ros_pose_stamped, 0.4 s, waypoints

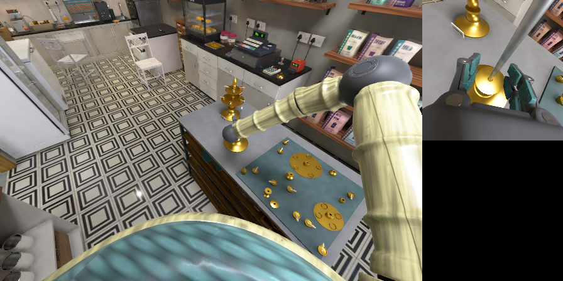R 827 147 972, 79 0 -61, 1 -100 0, 58. Base. Camera 124 31 1647, 62 26 -74, 39 -92 0
pose: {position: {x: 0.8274, y: 0.1475, z: 0.9721}, orientation: {x: -0.898, y: -0.005, z: -0.439, w: 0.000}}
gripper: {position: 0.0581}
base: {forward: 0.0000, left: 0.0000, turn_left: 0.000}

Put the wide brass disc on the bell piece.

pose: {position: {x: 0.8268, y: 0.1471, z: 0.9585}, orientation: {x: -0.898, y: -0.005, z: -0.439, w: 0.001}}
gripper: {position: 0.0483}
